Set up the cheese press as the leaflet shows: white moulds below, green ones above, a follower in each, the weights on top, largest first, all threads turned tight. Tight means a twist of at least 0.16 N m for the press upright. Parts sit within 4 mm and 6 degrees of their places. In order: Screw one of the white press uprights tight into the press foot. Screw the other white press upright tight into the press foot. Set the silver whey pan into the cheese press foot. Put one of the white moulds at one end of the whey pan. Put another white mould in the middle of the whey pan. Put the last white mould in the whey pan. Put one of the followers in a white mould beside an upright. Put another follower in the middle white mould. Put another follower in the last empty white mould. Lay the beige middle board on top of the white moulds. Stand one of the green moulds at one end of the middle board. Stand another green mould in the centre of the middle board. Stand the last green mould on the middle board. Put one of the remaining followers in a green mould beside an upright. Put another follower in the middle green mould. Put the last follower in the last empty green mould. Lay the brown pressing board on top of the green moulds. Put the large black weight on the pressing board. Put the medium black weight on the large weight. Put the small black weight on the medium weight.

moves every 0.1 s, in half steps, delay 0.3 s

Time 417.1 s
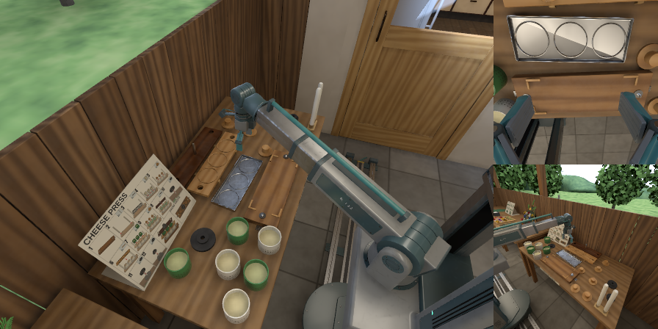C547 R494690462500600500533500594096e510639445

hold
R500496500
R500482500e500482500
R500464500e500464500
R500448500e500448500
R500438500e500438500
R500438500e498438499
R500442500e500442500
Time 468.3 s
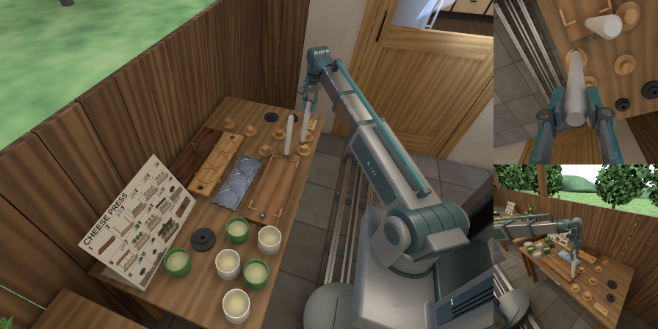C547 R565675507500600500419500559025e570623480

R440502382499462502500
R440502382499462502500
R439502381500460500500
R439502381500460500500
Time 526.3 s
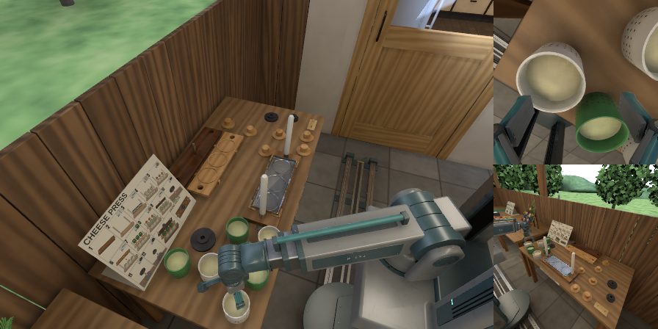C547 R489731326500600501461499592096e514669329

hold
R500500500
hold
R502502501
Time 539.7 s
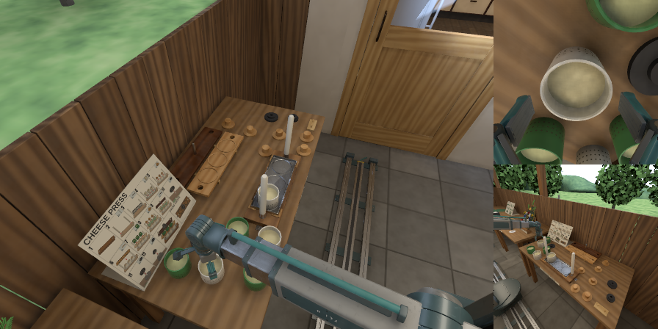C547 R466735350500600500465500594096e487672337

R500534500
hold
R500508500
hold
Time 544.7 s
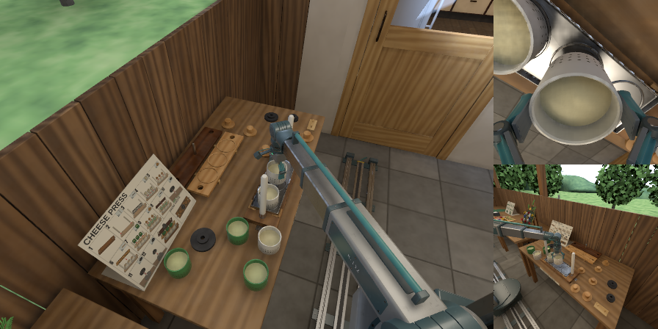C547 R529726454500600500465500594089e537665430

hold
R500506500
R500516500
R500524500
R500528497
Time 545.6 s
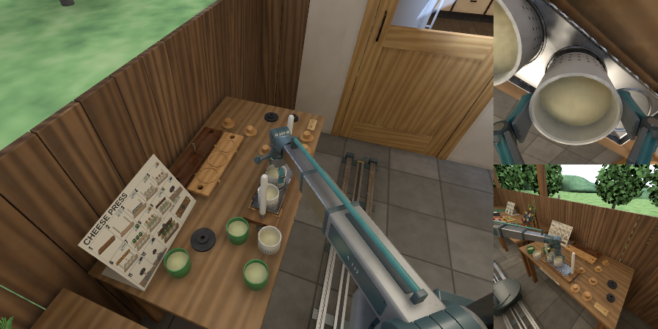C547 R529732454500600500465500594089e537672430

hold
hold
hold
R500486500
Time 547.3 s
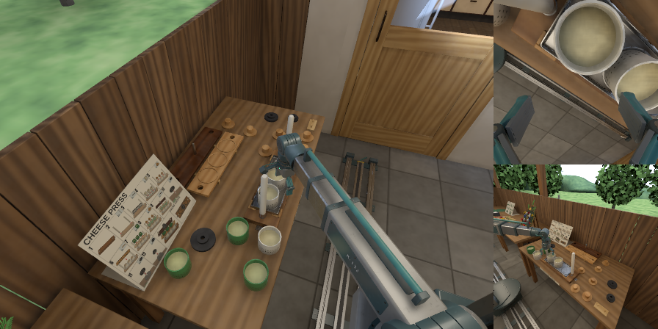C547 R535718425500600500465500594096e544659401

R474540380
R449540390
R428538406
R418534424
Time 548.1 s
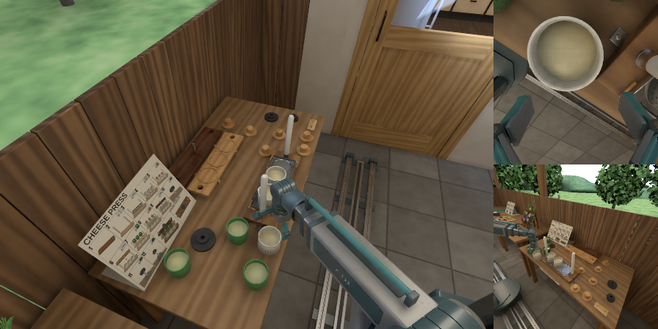C547 R527731384501600500465500594096e539669363

hold
hold
R500508500
R500520500
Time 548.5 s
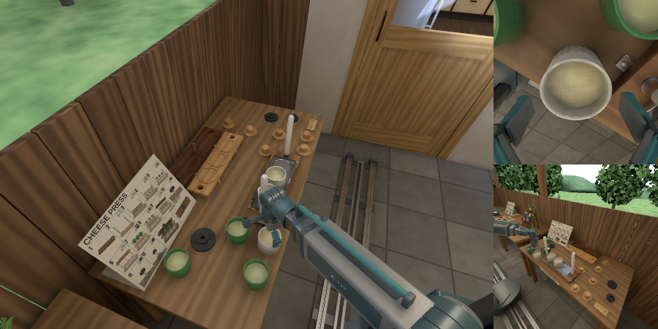C547 R520734380500600500465500594096e533671359

R500534500
R500544500
R500542500
R500532500
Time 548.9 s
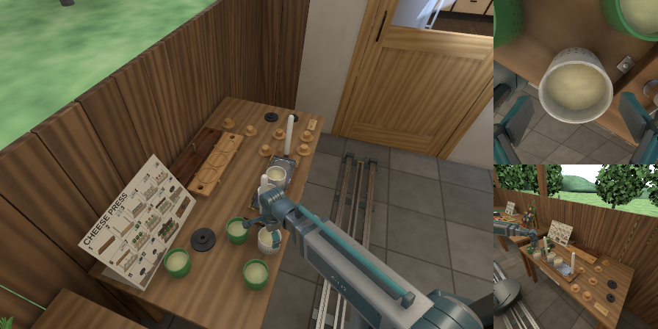C547 R520736380500600500465500594096e533672359

R500518500
hold
R500502500
R500500500500500500460
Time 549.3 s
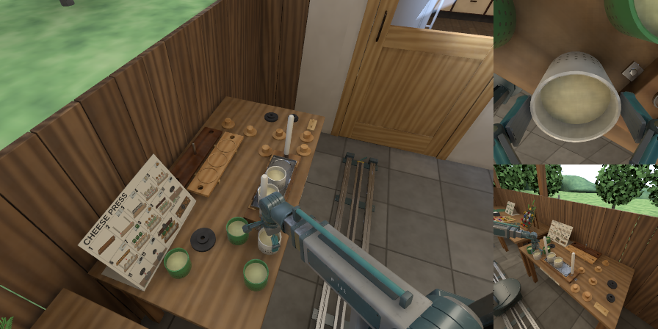C547 R520742380500600500465500594096e533678360

R500500500500500500460
R500500500500500500460
R500500500500500500460
R500500500500500500490
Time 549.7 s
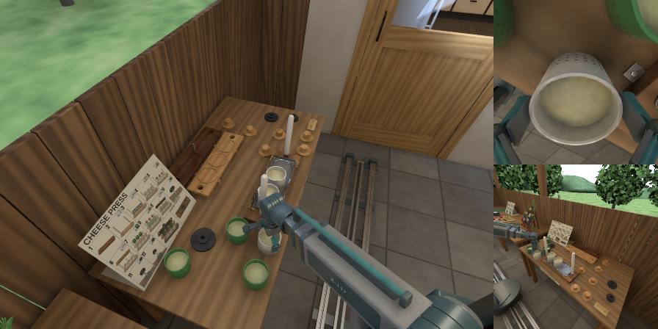C547 R520743380500600500465500594093e533679360

R500500500500500500490
R500500500500500500490
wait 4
R502486501
R503468503
R513436509
R526412519
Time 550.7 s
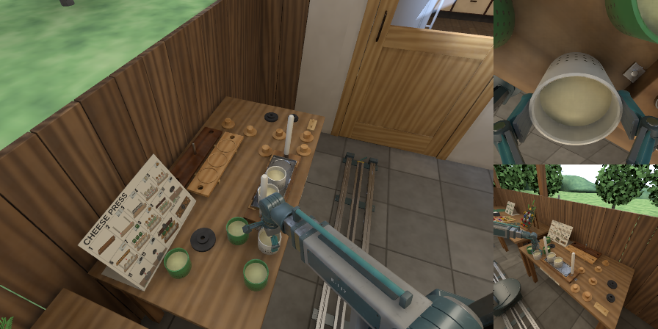C547 R520743380500600500465500594088e533679360

R541396532
R550394543
R558396552
R560402559
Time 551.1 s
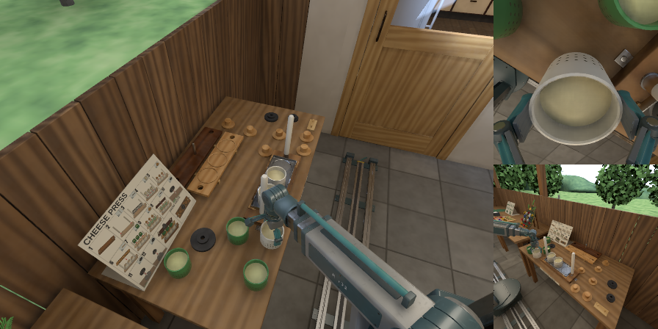C547 R523732382500600500465500594088e535671361

R553414570
R540426579
R516442595
R491452608
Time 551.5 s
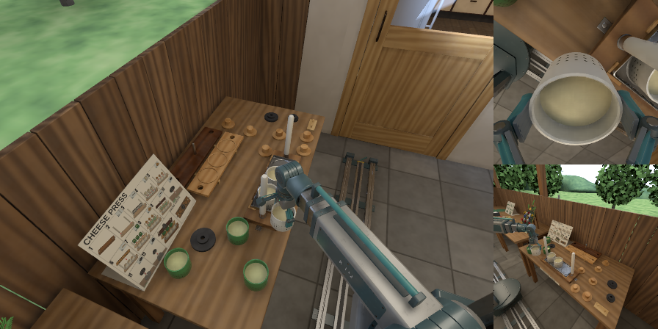C547 R533713391500600500465500594088e543656368

R472460618
R465462620
R463464616
R465468607502500501500
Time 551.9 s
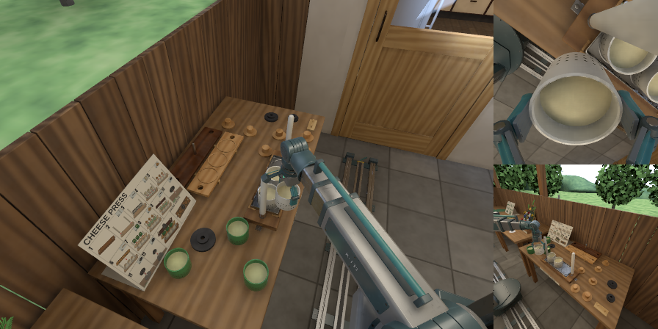C547 R535703409500600500465500594088e545647383

R472478584
R480486557
R491492529
hold
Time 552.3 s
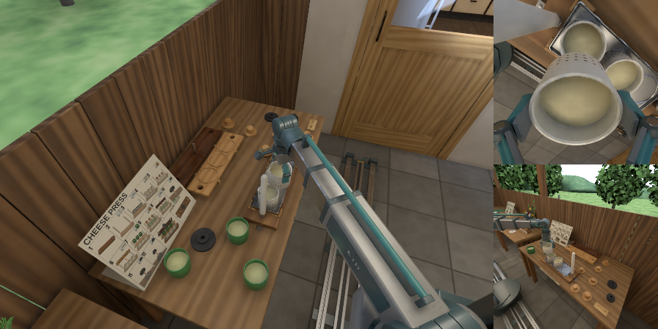C547 R530698427500600500465500594088e539642404

hold
R500498500
hold
B500499500
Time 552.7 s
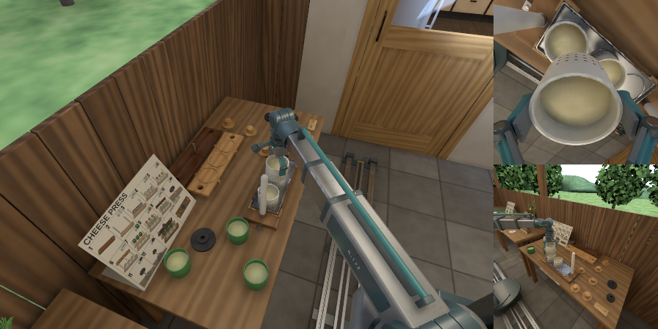C547 R527696434500600500465500594088e536641411

B500490500
B500476500
B500461500
B500451501
B500449501
B500455500
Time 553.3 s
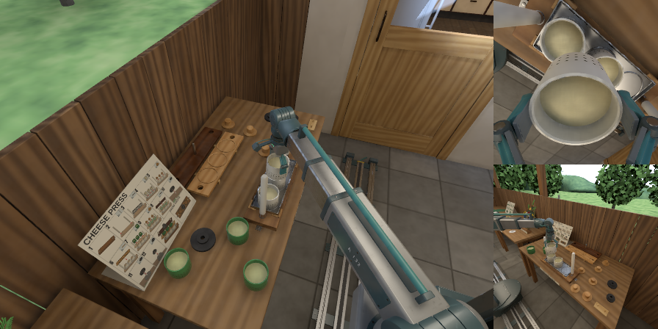C547 R528696438500600501465499594088e538641415

B500468500
B500485500
hold
hold
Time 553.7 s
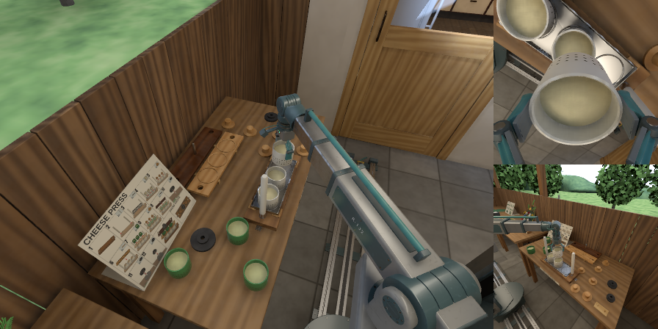C547 R535697459500600500465500594088e544641435

hold
hold
hold
hold
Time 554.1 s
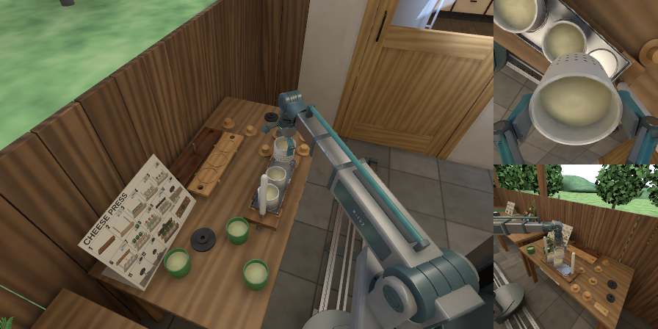C547 R536696461500600500465500594088e546641438

R500504513
R499514528
R501534557
R506552579
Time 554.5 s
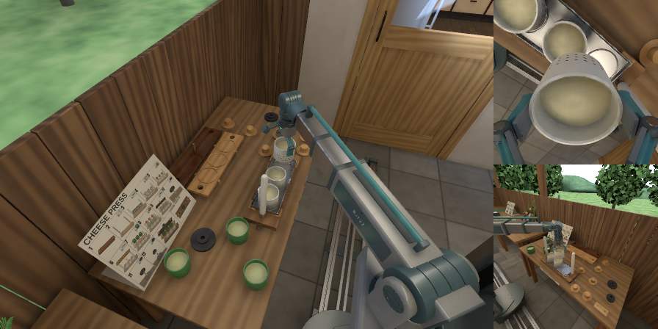C547 R536696462500600500465500594088e546641438

R512574584
R514590573
R512604547
R507606522
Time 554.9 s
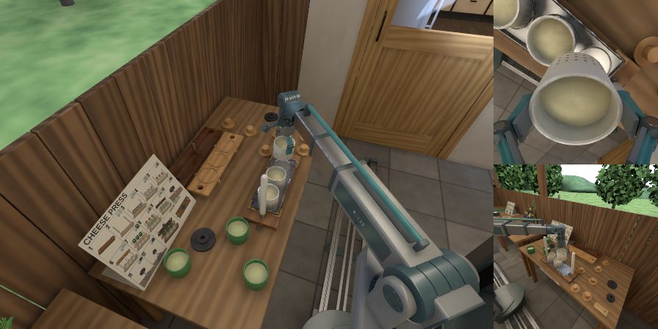C547 R537702470500600500465500594088e546645447

R503588505
R501562498
R501532498
hold
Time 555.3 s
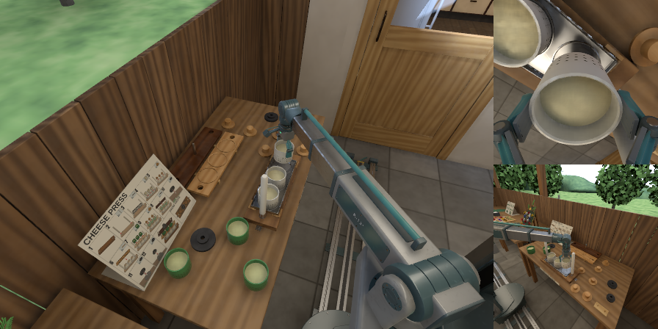C547 R539720480500600500465500594088e547661457

hold
hold
hold
hold
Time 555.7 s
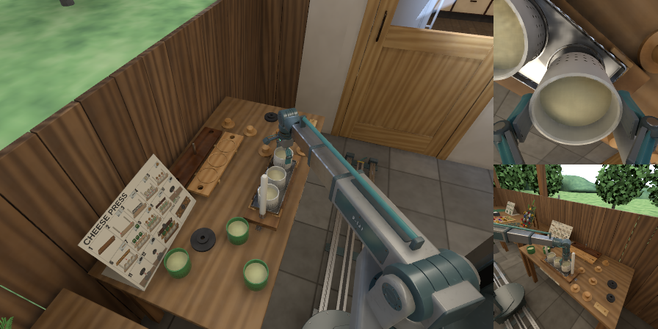C547 R539728480500600500465500594088e547668456

hold
R498496499
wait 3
R501508498
R501516498
R500526500
R500528500
R500524500
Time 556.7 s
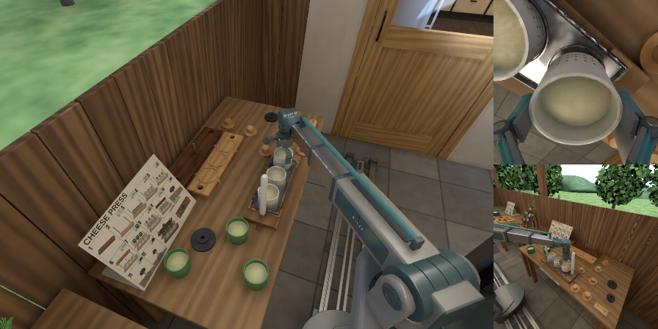C547 R539728480500600500465500594088e547668456

R500520500500500500510
hold
hold
hold
